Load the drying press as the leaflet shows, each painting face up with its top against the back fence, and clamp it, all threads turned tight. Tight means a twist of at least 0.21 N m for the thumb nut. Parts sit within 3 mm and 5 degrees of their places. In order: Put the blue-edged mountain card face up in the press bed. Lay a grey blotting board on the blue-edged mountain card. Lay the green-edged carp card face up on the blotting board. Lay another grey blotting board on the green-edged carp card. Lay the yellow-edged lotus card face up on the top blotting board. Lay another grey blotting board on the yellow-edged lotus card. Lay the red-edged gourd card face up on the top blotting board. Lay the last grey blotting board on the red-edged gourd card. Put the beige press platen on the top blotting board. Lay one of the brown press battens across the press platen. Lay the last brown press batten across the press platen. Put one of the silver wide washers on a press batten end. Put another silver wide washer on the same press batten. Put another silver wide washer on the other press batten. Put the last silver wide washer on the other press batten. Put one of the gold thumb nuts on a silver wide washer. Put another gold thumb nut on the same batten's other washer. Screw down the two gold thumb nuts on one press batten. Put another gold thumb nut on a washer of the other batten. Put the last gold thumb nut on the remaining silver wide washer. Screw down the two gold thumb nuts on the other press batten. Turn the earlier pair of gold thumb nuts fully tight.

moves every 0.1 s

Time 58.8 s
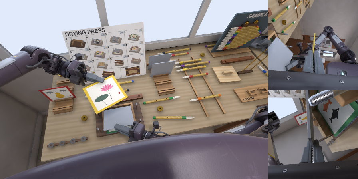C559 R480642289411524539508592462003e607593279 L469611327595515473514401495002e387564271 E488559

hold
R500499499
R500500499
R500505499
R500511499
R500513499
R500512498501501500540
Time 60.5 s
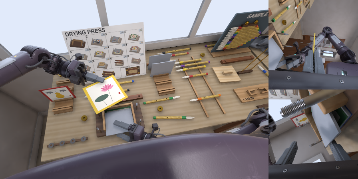C559 R480648289411524540508592462081e605596278 L469610327595515473514401495002e387564271 E488559

hold
R501500498
R504500496
R507501494
R508501493
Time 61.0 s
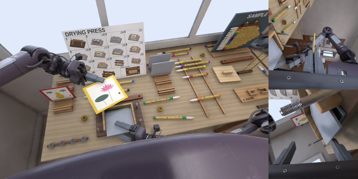C559 R482649287412524540508592462082e606596277 L469610327595515473514401495002e387564271 E488559

R507501493
R504500497
R501499503
R498499508
R498499510
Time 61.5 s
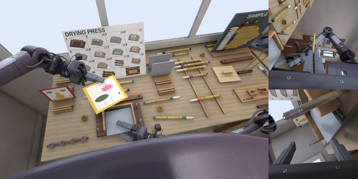C559 R483649289411524540508592462082e607595277 L469611327595515473514401495002e387564271 E488559

R498498509
R499498506
R500499503
R501499501501500499460
R501492495501500500460
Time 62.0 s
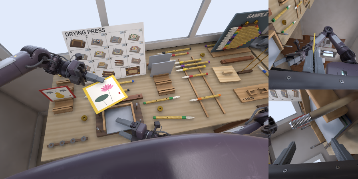C559 R482648291412524540509592462082e607594278 L469610327595515473514401495002e387564272 E488559

R502482491500500500460
R502468492501499501500
R500458496503498502500
R498457502509493505461e510480508
R497461507515488509500e508479512
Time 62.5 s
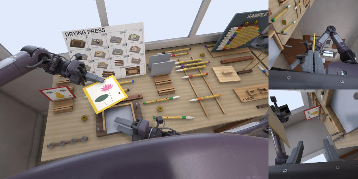C559 R482628290408516535506596472042e612587279 L469610327595515473514401495002e387565272 E488559

R497466509519485512500e506481512
R497470509520483513500
R497474508519484512500
R497479509516487510500
R492486514510492507500
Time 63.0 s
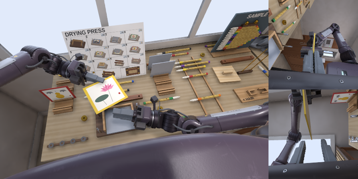C559 R480614296401488509488599504035e613579285 L469611327595515473514401495002e387565271 E488559

R488492518504497503500
R490496515501499501500 L500500499
R494498509500500500465
R497499503500500500500
hold
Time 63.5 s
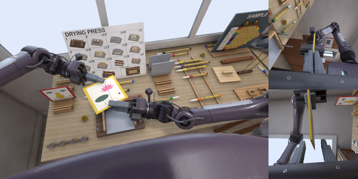C559 R476613302401486507486599506035e610581289 L469611327595515473514401495002e387565271 E488559

hold
hold
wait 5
L500499499500500500533
hold
hold
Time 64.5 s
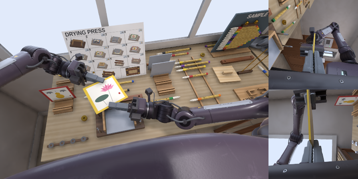C559 R476613302401486507486599505002e610581289 L469611327595514473514401495002e387565271 E488559

hold
hold
hold
hold
hold
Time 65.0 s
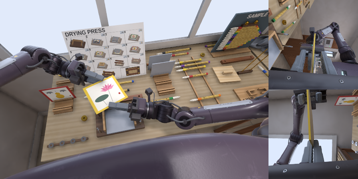C559 R476613302401486507486599505002e610581289 L469611327595514473514401495035e387565271 E488559

L494499500
L483497503502501501500
R501501498499501499500 L469499506506502503500
R501504496497502498500 L457503508513504505500
R503510492493506496500 L453508506520506507500
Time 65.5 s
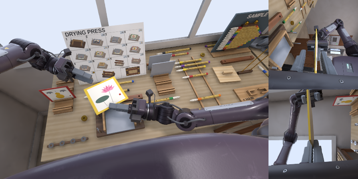C559 R476614301401488510489599502002e610581288 L453612330593524472519404480035e388555274 E488559

R505519487487511492500 L456512503526507509500
R507526482482514489500 L460515501528508510500
R508531478479517487500 L461516501529509511500
R508536480481516487500e496516489 L461517503529509511500
R507542484485513490500e491519492 L461517504529508511500
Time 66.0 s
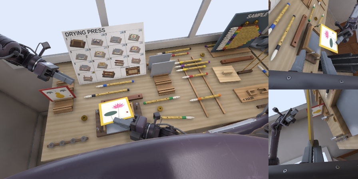C559 R480631291408517536506595469002e611587281 L430620332581555480528434430035e386539273 E488559

R505539490490508494500 L461516504529508511500e491493487
R502527494495504497500 L461515504529508511500e488502484
R501515497 L463514504529509510500e487505481
L464513504528509510500e487506479
L470510504523507509500e488506481
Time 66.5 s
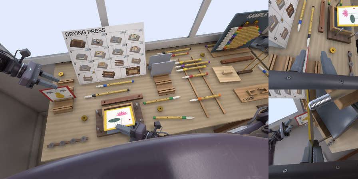C559 R481642289411524540508592462002e608593278 L408629335566575505523486404035e380539262 E488559

R500499499500500500500 L481507502515504506500e492503487
L491503502508502503500
L497500501
hold
L501499499500500500500
hold
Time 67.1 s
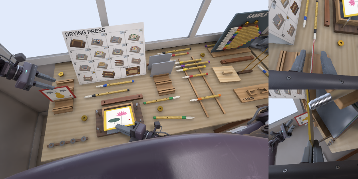C559 R481642289411524540508592462002e608593278 L404630336564576511520497402035e377540258 E488559

R501503499
R500509499
R500511500
R500510500500501500500
R500507499500501500540
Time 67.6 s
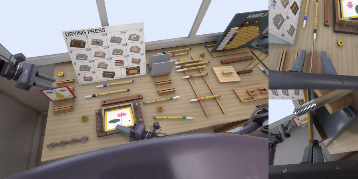C559 R481647289412524540508592462002e606595278 L404630336564576511520497402035e377540258 E488559

R501503499500500500540
R501500499500500500540
R501499500500500500540
R501499500500500500540
R501499500501500500540
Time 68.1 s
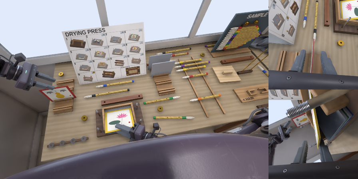C559 R481648290412524540508592462033e606595278 L404630336564576511520497402035e377540258 E488559

R501499499501500500540
R501500499500500500540
R501500499
hold
hold
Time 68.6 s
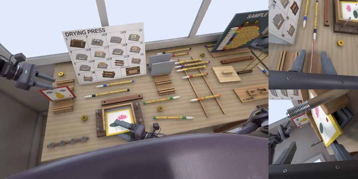C559 R481648289412524540508592462082e606595278 L404630336564576511520497402035e377540258 E488559

hold
R502499497
R505500494
R506501492
R506501492
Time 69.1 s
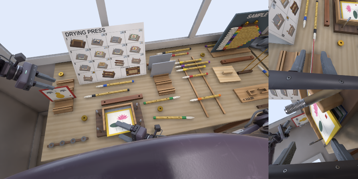C559 R482648287412524540508592462082e607595277 L404630336564576511520497402035e377540258 E488559

R505500495
R502499500
R500499506 L501499499
R499499510
R499499510
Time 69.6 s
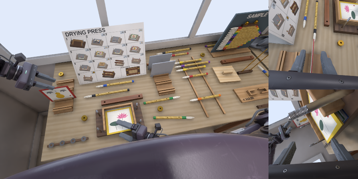C559 R483648290412524540508592462082e607594277 L404630336564576511520497402035e377540258 E488559

R499498508
R500499504
R501500501
R502496498500500500460
R502488493500500500460
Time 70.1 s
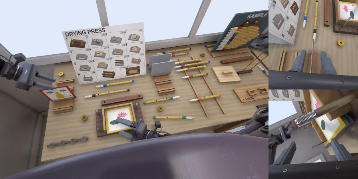C559 R483646291412524540508592462082e608593278 L404630336564576511520497402035e377540258 E488559

R503477491500500500460
R504464497499500499500
R508464508496500499500
R514474522492500499468
R520486533488500498500
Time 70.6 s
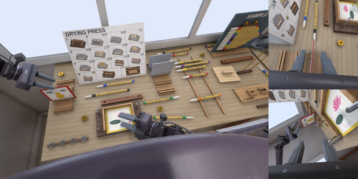C559 R487631296412530538510588453042e616582279 L404630336564576511520497402035e377540258 E488559

R525495540485500498500
R528499543484500497500
R528500543484500497500
R528501543484500497500
R528500543483500497500
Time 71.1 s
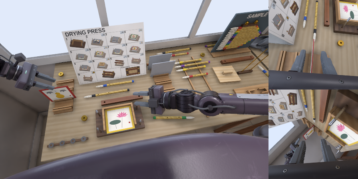C559 R502630321415545526515569429035e623563278 L404630335564576511520497402035e377540258 E488559

R528500543483500497500
R528500544483500497500
R528500543483499497500e494497515
R528499542483499496500e490499521
R528499542484500496500
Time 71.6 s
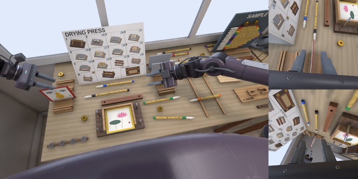C559 R517630345418556509519542411035e621559284 L404630335564576511520497402035e377540257 E488559

R527499542484500496500
R527500542483500496500
R527499542484500497500
R526499540485500497500
R524500537485500497500e456489546
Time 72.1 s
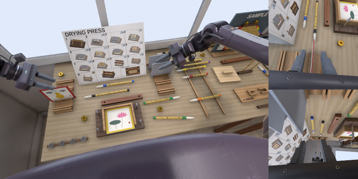C559 R532630369421560490520511403035e607561301 L404630335564576511520497402035e377540257 E488559

R520499530488500497500e454484541
R514497520493500497500
R508498509497500498500
R504500502
hold
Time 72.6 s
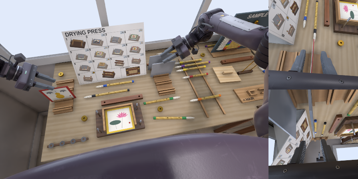C559 R537630377423562484521500402035e593555313 L404630335564576511520497402035e377540257 E488559

hold
hold
hold
hold
R499499497
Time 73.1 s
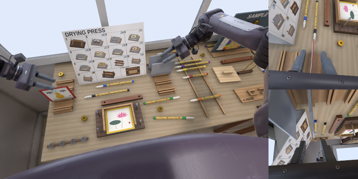C559 R537630377423562484521500402035e593556313 L404631335564576511520497402035e377540257 E488559

hold
hold
hold
R500506498 L501506499
R500514498 L501513499
R500519498 L500518499
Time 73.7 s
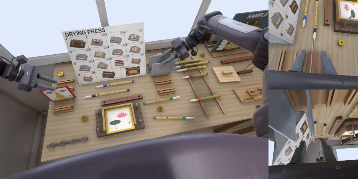C559 R537633377423562484521500402035e592557314 L405633335564576510520497402035e377541258 E488559

R500519498 L500519499
R500512497 L500513499
R501503498500501500465 L500504499500500500465
hold
R500499498500500500500
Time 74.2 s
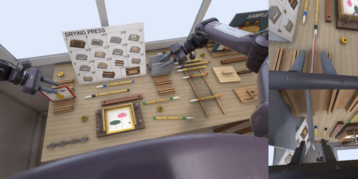C559 R537639376423562484520500402035e591560314 L404639335564576510520496402033e378544259 E488559

hold
hold
hold
hold
hold
R500497498 L500497499
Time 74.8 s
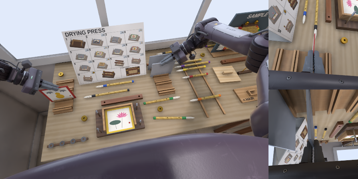C559 R537639377423562484520500402003e590560314 L404639335564576510520496402002e378544260 E488559

R500486498 L500486499
R500475497 L502475499
R497476492502500501500 L507474497497499499500
R492484485505500501500 L514479495492498497500
R485494475508500502500 L526484494485496494500
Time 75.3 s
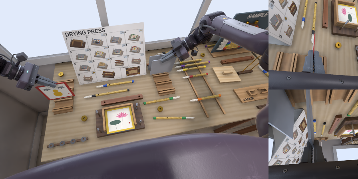C559 R535630374423562486520504402003e599557309 L407629334565575507522490403002e378539258 E488559

R479500467512500503500 L537488493478494492500
R476501462515500503500 L545489492474492491500
R473500458517500504500 L549486491472492490500
R471501456517500504500 L549486490471492489500
R470501455516500504500 L548486491471491489500
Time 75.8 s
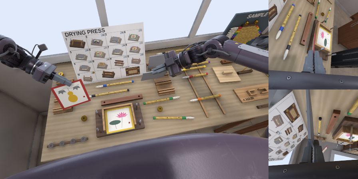C559 R521630353419559504519532407003e617561289 L431622331579560483528441424002e384542269 E488559

R470501455516499504500 L548486492471491490500
R470501455517499504500 L548485493471492489500
R471502455517500504500 L549484493471492489500
R472501456516500504500 L548485493471491490500
R471500455516500503500 L542486494475492491500
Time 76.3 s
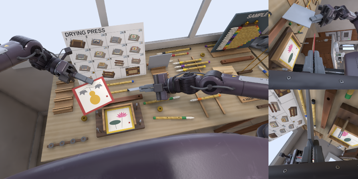C559 R505631329415549520516560422003e622561280 L459614327591529472521406473002e388557274 E488559

R471500455516500503500 L533489496480494492500
R471501456516500504500 L519493497487496495500
R471501456517500504500 L508497498494498498500
R471500456517500503500 L502498499
R472501456516500503500
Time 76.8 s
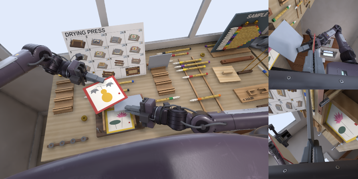C559 R489632304413535534512582445003e618575279 L469611327595515473514401495002e389566272 E488559

R475508460515500503500
R479515466513500503500
R486521477509500502500
R494523489505500501500e486519499
R498515496
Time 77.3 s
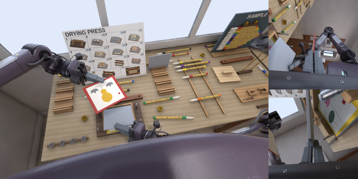C559 R480641289411524540508592462003e608594277 L469611327595515473514401495002e389566273 E488559

hold
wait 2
R501500499
hold
L500500498
hold
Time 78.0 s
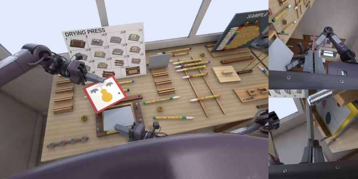C559 R480642289411524540508592462003e608594277 L469611327595515473514401495002e389566272 E488559

R500499499
hold
hold
R500506499
R499512499
R499511499
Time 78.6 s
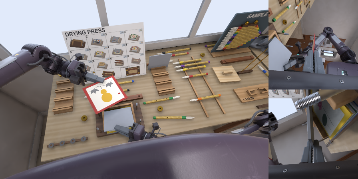C559 R480646289411524540508592462003e607595276 L469611327595515473514401495002e389566272 E488559

R500506499500500500540
R500503499500500499540
R500500499500500499540
R500499499500500500540
R501500499500500500540
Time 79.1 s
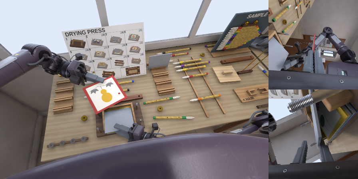C559 R479647289412525540509592462034e606596276 L469611327595515473514401495002e389566272 E488559

R501500499500500500540
R501499499500500500540
R500499499
hold
hold
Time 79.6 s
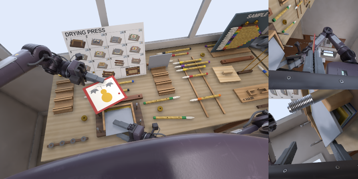C559 R479647289412525540509592462081e606596276 L469611327595515473514401495002e389566272 E488559

hold
hold
R501500499
R504500496
R507501493
R509501492
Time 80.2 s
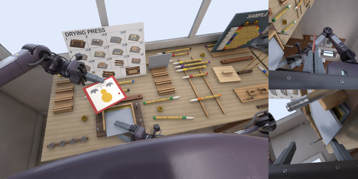C559 R482647287412525540509592462082e607595275 L469611327595515473514401495002e389566272 E488559

R508501493
R504500498
R500499504
R498499509
R498499510
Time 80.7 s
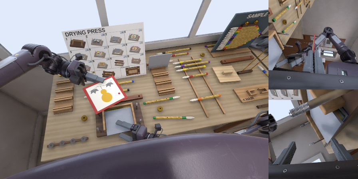C559 R482647289412525540509592462082e608594275 L469611327595515473514401495002e389566272 E488559

R499498508
R499498506
hold
R501498501501501500460
R502492495501501500460
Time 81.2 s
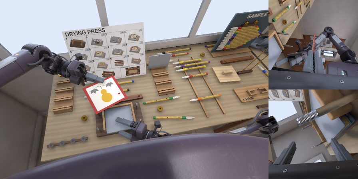C559 R482646291412525540508592462082e608594276 L469611327595515473514401495002e389566273 E488559

R502483490500500500460
R501469492501499501500
R500459497503497502466
R498458502509493506500e510480509
R497463506514488509500e507480512
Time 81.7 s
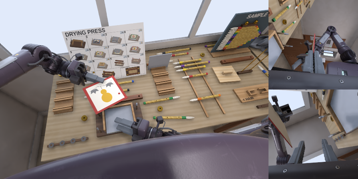C559 R482628290408515535505596471035e613587277 L469611327595515473514401495002e389566273 E488559

R497468508519485512500e505483513
R497472509521483514500
R497477509519484512500
R496481509516487510500
R492487514510492506500
